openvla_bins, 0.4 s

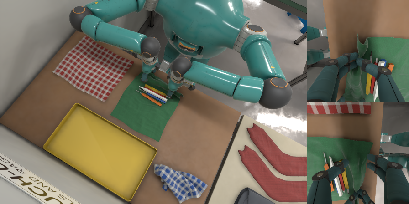R -20 -132 919, -4 28 96, 49 -83 26, 43, tips 0 -30 145, 12 29 147, -12 29 147. L 91 -56 920, -5 30 95, -49 82 -28, 0, tips 0 4 142, 12 -7 145, -12 -6 145. Base. Camera 1669, 7 -32 -95

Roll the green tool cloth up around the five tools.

125 132 139 129 127 129 86 128 128 128 128 128 128 128 128 128 128 128 128 128 128 128 0 128 128 128 128 128 128 128 128 128 128 128 128
